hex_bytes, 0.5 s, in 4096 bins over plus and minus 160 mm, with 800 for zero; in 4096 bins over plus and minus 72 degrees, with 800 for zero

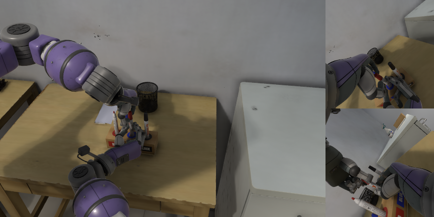R -102 591 629, 1 -1 100, 100 4 -1, 6, tips 17 36 124, 23 57 126, 9 57 125, -10 40 61. L -105 561 634, 0 100 0, -26 0 -97, 13, tips 17 -27 106, 18 -67 108, 6 -43 75, -10 -41 66. Base. Camera 1428, 0 63 77, 100 0 0

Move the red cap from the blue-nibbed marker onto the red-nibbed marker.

7D4802800800800800FFF8008008008008008008008008007FD8187CA800800800800800800DCC800800800800800800800800800800800800800800800
